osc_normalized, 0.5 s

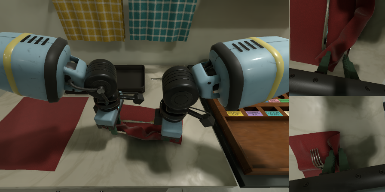R 425 -73 827, -1 0 -100, -99 15 1, 11. L 459 100 825, 0 0 -100, -99 13 0, 32. Base. Head 0 45. Camera 227 0 1208, 71 0 -71, 0 -100 0

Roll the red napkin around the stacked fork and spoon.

[-0.001, -0.003, 0.001, -0.004, -0.008, -0.007, 0.87, 0.011, 0.072, 0.008, 0.000, 0.000, 0.000, 0.40, 0.000, 0.000, 0.000, 0.000, 0.000]
